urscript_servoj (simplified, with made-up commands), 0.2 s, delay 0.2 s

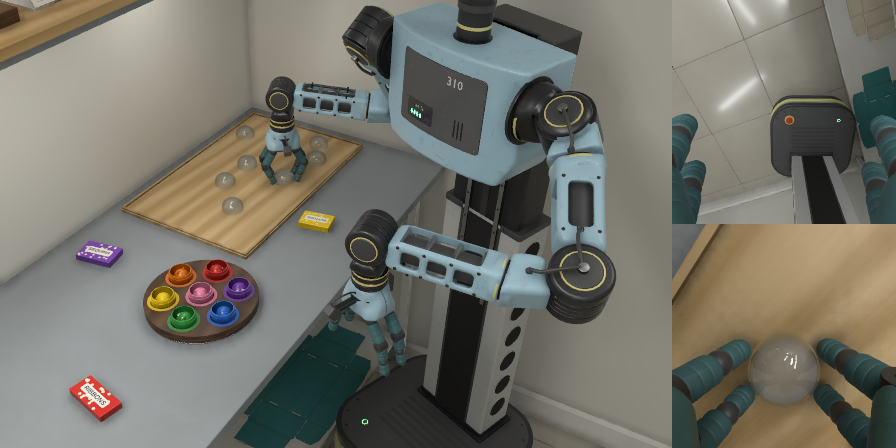R joints -40 2 56 119 34 -95 -18, 110 -496 25, 0 1 -100, 89 -46 -1, 43, tips 18 -30 131, 19 30 131, -19 30 131, -19 -29 131. L joints 56 45 -72 113 -114 93 -27, 411 150 135, 0 0 -100, 0 -100 0, 112, tips 19 66 131, 19 -66 131, -19 -66 131, -19 66 131. Torso joints 776. Base. Camera 1042 808 1051, -52 -61 -59, -77 64 2
right: servoj([-0.7004, 0.0363, 0.9802, 2.0776, 0.5867, -1.6537, -0.3129])
right: rq_move(156)
right: set_thumb([0.018, -0.030, 0.131])
right: set_index([0.019, 0.030, 0.131])
right: set_middle([-0.019, 0.030, 0.131])
right: set_ring([-0.019, -0.029, 0.131])
left: servoj([0.9765, 0.7879, -1.2505, 1.9734, -1.9914, 1.6194, -0.4628])
left: rq_move(0)
left: set_thumb([0.019, 0.066, 0.131])
left: set_index([0.019, -0.066, 0.131])
left: set_middle([-0.019, -0.066, 0.131])
left: set_ring([-0.019, 0.066, 0.131])
set_torso([0.776])
set_base([0.000, 0.000, 0.0000])

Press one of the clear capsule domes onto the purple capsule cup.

right: rq_move(201)
right: set_thumb([0.018, -0.026, 0.130])
right: set_index([0.019, 0.023, 0.130])
right: set_middle([-0.019, 0.023, 0.131])
right: set_ring([-0.019, -0.023, 0.130])
set_base([0.000, 0.000, -0.0001])
